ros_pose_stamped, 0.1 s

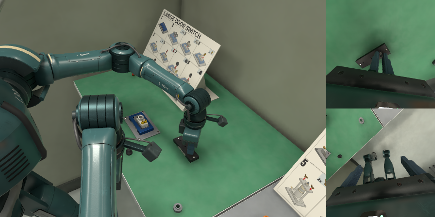R 337 -103 229, 0 0 -100, 0 -100 0, 110. L 553 155 38, 0 0 -100, -34 -94 0, 11. Base. Camera 415 -424 721, 5 76 -65, 100 -6 1
right_pose: {position: {x: 0.3370, y: -0.1025, z: 0.2287}, orientation: {x: -1.000, y: 0.000, z: 0.000, w: 0.001}}
right_gripper: {position: 0.1100}
left_pose: {position: {x: 0.5526, y: 0.1547, z: 0.0377}, orientation: {x: 0.985, y: -0.172, z: -0.001, w: 0.001}}
left_gripper: {position: 0.0107}
base: {forward: 0.0000, left: 0.0000, turn_left: 0.000}

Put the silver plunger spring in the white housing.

left_gripper: {position: 0.0000}
base: {forward: 0.0003, left: -0.0001, turn_left: 0.000}
